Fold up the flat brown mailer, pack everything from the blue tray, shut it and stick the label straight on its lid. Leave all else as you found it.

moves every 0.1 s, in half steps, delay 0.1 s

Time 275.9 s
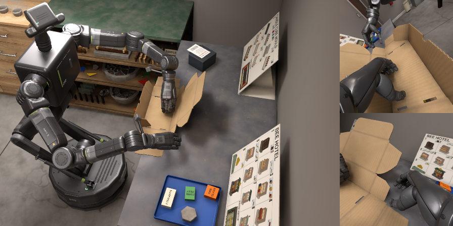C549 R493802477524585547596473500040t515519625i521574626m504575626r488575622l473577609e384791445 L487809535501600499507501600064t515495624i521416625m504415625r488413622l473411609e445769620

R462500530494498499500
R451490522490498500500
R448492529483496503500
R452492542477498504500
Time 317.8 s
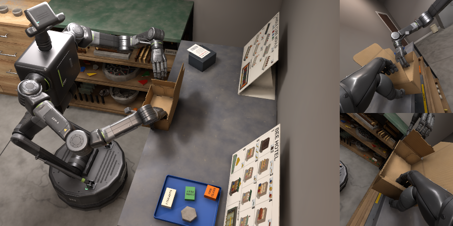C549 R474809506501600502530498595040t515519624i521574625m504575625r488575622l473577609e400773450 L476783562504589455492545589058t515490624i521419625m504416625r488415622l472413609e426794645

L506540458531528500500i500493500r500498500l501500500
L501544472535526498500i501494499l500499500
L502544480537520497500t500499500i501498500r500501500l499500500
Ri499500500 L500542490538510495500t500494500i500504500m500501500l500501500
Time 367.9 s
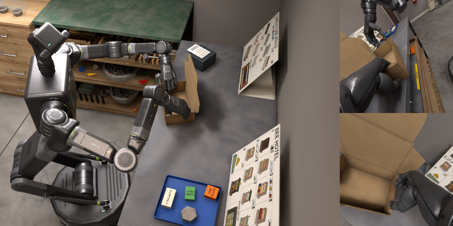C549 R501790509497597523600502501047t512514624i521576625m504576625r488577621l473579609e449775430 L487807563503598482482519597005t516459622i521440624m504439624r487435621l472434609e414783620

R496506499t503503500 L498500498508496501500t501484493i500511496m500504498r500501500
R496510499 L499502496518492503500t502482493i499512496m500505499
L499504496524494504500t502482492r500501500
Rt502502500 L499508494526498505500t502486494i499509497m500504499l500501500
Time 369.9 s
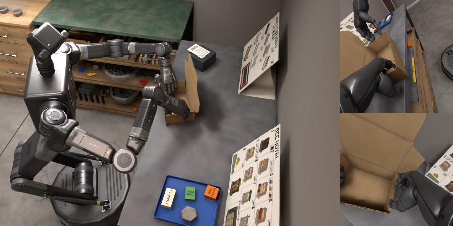C549 R501790508498597523600502501044t515517624i521576625m504576625r488577621l473579609e448775430 L487808562500600499477501597046t515481625i521418625m504422625r487424622l473423609e417779618

hold
Rt501503501 Lm500502500
L500498502i500501500
Lr501502499
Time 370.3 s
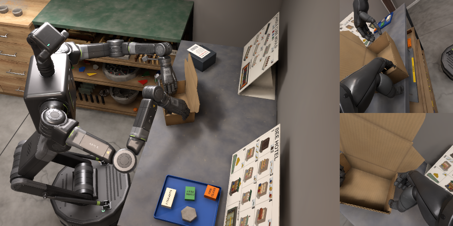C549 R501790508498597523600502501044t515517625i522577625m504576625r488577621l473579609e448775430 L487808562500600499477501597041t515481625i521425625m504425626r487425622l473423609e417779618

Rt501504500i499500500 Lm500502499
hold
Lr500501500
hold
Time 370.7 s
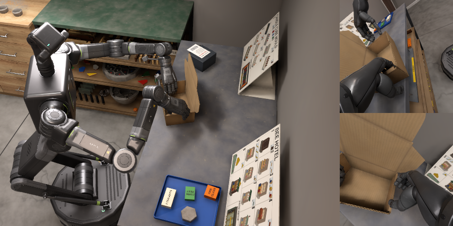C549 R500790508497597523600503501044t515517625i521577625m504576625r488577621l473579609e448775430 L487808562500600500477500597040t515481625i521426625m504426625r488426621l473423609e417779618

L506496501504498501500t500496500i500502500r499500500l500505500
L516492501510496502500t500492499i500504500m500502500l500506500
L527490499512496502500t501486497i500507499m500503499r500501500
Rt501503499 L533492498510498502500t501481495i500510498m500505499r500502500
L533496498510500502500t501484495i500509498m500505499
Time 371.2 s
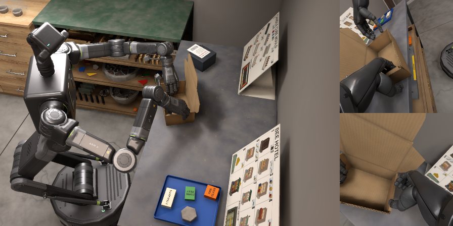C549 R500790508497597523600503501044t515517625i521577625m504576625r488577621l473579609e448775430 L490807563499600505475495597030t516473624i521429625m504427625r487426621l473429609e420776615

L525500496513500504500t501483494i500510497m500505499r500503500
L517498495512500502500t501483493i500509497m500504499r500504500
Ri501499500 L507498495t502480492i499511497m500508499l500501500
Rt500501500 L498498498t502481492m500507499r500503499l500506500
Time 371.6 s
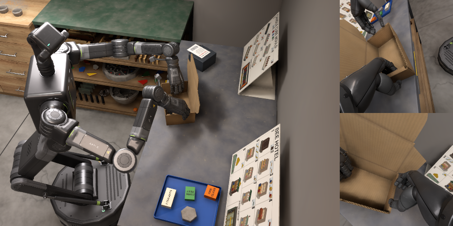C549 R501790508498597523600502501042t516519624i520577625m504576625r488577621l473579609e448775430 L495807563496599513475486596011t516462621i521438623m504433624r488429621l473429609e425772609

Rt500500501 L496498497t503482493i500508498m500506499r500503499
Rt500499501 L496498499492500499500t503481492i500510497m500505498l500507500
Ri500499501 L495498503483500495500i500511497m500506498
Rt500498501 L495498507475500493500t503480491m501507498r500502500l500502500
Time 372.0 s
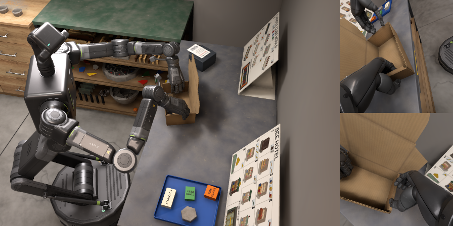C549 R501790508498597523600502501041t515520624i521576625m504576625r488577621l473579609e448775430 L496807564497599512475488596005t515459621i521440623m504437624r488433620l473435609e425773610

L496498509473500493500i499512496l500503499
Rt500497501i500501500 L496498509473500493500m501508498
L498498510473498493500i499513495r500502500
Rt499496500i499501499 L498496510475498493500t503481492l500504499
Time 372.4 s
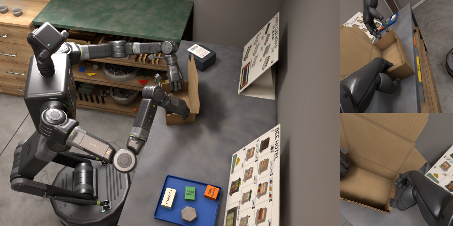C549 R501790508498597523600502501041t516520625i521576626m504576625r488577621l473579609e448775430 L495807564501600493476507597004t516458621i520440624m505437624r487434621l472433610e421778614

Rt498495500 L498496510475498491500
L501496508477496492500e481516515
Rt497494500 L501496508481496494500t503479490i500511496r500502500l500503500
Rt496494500 L502496509485494495500
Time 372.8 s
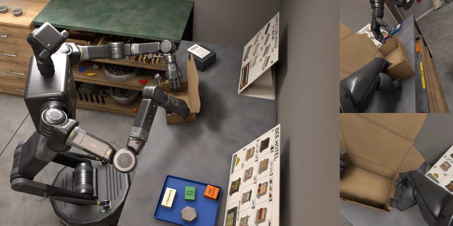C549 R501790508498597524600502501042t517520624i521577625m504576625r488577621l473579609e448775430 L495807564505597478478522595004t516460622i520441624m505440625r488436621l473433609e417782616

Ll500503500
Rt495493500 Lr500502500l500503500
hold
Rt494493500i501499500 Ll499503500
Rt494493501 L502496502498494500500r500503499
Ri501499501 L500498500508498501500i500510496
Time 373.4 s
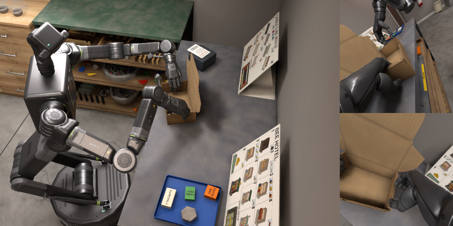C549 R501790508498597524600502501043t517518624i521577625m504576625r488577621l473579609e448775430 L495807565506596474479526594004t517460622i520441624m505440624r487437621l473431609e417782616

R496506499t494488501i500505501m500505501r500504500l499504500 L498498498516500501500t502479490
R496498497t494487500i500505500 L498500498520498502500
R494482499t495487500i500506500 L498500498516496503500t502479491i499513496m500508496l501502500
R493460505t496491499i500502500m500501500
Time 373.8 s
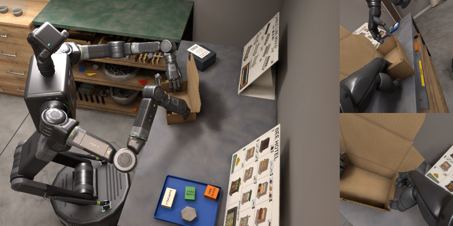C549 R501790508497597523600503501056t512509625i521580626m504580626r488581621l472583609e449775430 L495807565505599487479514597004t517459621i521440624m505439625r487437621l472434609e419779616

R485452518498496491500t502497500i500505500m500505500r500506500l500506500 L498500500
R471464535489490482500t504498500i500508500m500508500r500509500l500508499
R460474550484484475500t504500500 Lt502478490i500514495m500510496
R457478555483484470500l500503499
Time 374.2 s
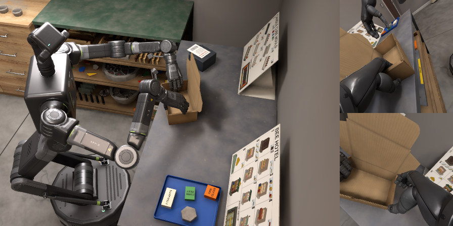C549 R498783512503598520600496504066t512504624i521585626m504585626r488586621l472589609e450772433 L495807565504599489478512597004t517459622i520440625m505439624r487437621l473435609e419779616

R455480557483484468500l500501500
R454484563485484469500
R454488571491484470500e513490549
R457496582495484471500e512494557
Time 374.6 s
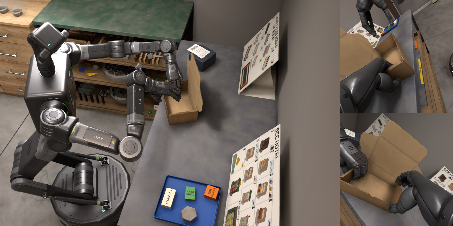C549 R489779526525596509595473519070t514504624i521589626m504589626r488590621l472591609e454769444 L495807565504599488478512597004t517459622i521440625m504439625r487437621l473435609e419779615

R460502586501486472500e509504563
R461506590505488472500l500501500e504510568
R471506572506492479500e502508553
R485502536e499506526
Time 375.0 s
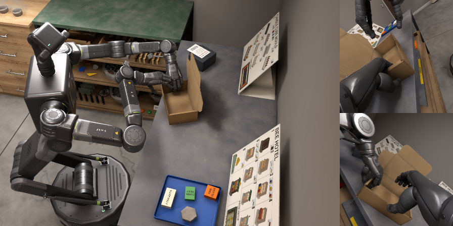C549 R482779542541590512586457526070t515504624i521589626m504589626r488590621l472591609e456770455 L495807565504599488478512597004t517458622i521440625m504439625r487437621l473435609e419779616

R497498506502498498500
hold
hold
Rt505502501i500503499m500501500
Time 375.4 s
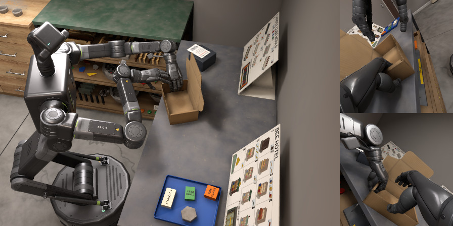C549 R481779547545588515584453528070t515504624i521589626m504589626r488590621l472591609e455770458 L495807565504599488478512597003t517458622i521440625m504440625r487438621l473435609e419779615

Rt530518500i501515497m500511500r500504500
Rt552544488i503534488m500528499r498517499l497507497 Lt501478490m500510495r501502500
Rt551567469i504544478m500550487r497536492l494515492
Rt521576455i504533480m501550478r496542484l490527482
